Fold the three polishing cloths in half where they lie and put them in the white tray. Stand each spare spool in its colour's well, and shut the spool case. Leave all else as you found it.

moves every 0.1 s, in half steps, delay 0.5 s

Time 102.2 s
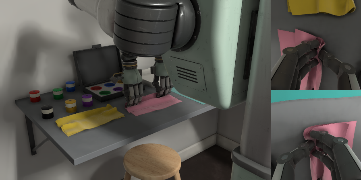C520 R528615542503600495560494421000t500488644i523498644m500505648r477496644e590506544 L495615518504600495440506580001t500514645i523497646m500495648r477501646e464506462

hold
L499506496
R502500496 L499502496
R502492496 L500496494
R503482494 L503484492i500503499
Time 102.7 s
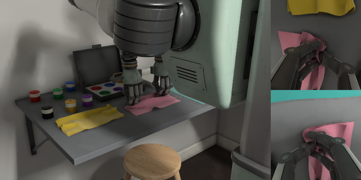C520 R528615542503600495560494421000t500490644i523493642m500506648r477492643e590506544 L495615518504600495440506580000t500513645i523502644m500495648r477506644e464506463

R506472492501500501500 L506474489501500501500
R509466489m500480491e513474496 L506464486r500505497
R509460486503500500500 L507460485501500501500e495464489
R509454483503500500500 L510454482503500500500
R512450480501500501500 L513452476
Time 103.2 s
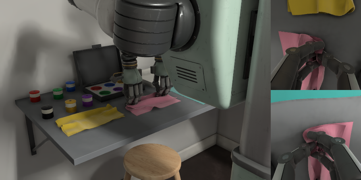C520 R528615542503600495560494421000t500490644i523492642m500507648r477492643e590505544 L495615518504600495440506580000t500511644i523507641m500494648r477507644e463506462

R515448478501502501500 L515448475501500501500
R519448474501500501500 L519446474503500503500
R521448472501500501500 L519448471m500520491
R521450472503500500500 L518452469
R521458472503500500500 L519458468501500501500
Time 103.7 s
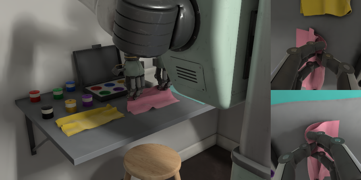C520 R531604539503600497561496421000t500491644i523491641m500508649r477492643e594499543 L497604515503600497440504580000t500511644i523509641m500493649r477508643e462498459

R521462469 L522462468
R521470469501500501500 L521470469501500501500
R521476469e523482492 L521476469501500501500
R519486474 L519486471
R515492478 L515492475
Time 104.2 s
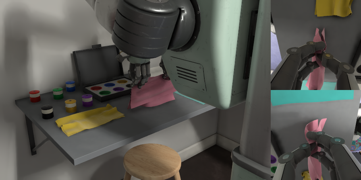C520 R535590533501600499561498420000t500491644i523491641m500508649r477492643e603492541 L502590508501600499440502580000t500510644i523509641m500493649r477508643e459488455

R509498486 L507498485
hold
hold
hold
hold
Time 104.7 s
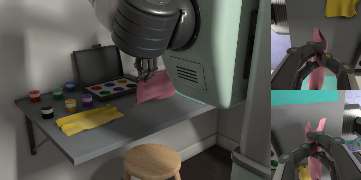C520 R541582525500600500561500420000t500491644i523491641m500508649r477492643e609488539 L508582500500600500440500580000t500510644i523509641m500493649r477508643e459483452

hold
hold
hold
hold
hold
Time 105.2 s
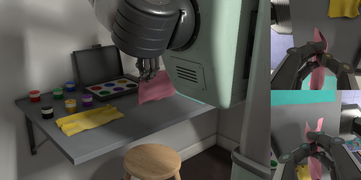C520 R542582524500600500561500421000t500491644i523491641m500508649r477492643e610488539 L509581499500600500440500580000t500510644i523509641m500493649r477508643e459483451

hold
hold
hold
hold
hold
